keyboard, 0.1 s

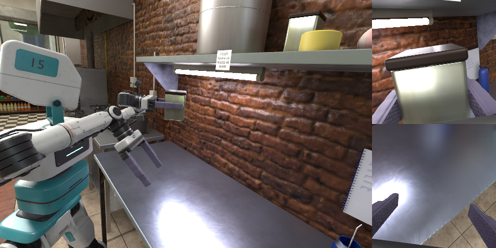R -97 375 648, 62 78 -10, -15 -1 -99, 128. L -17 150 883, 100 1 -2, -2 0 -100, 84. Camera 1522, 2 26 96, 100 -7 0

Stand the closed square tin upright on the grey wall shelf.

L> a5 r22 w11 x10
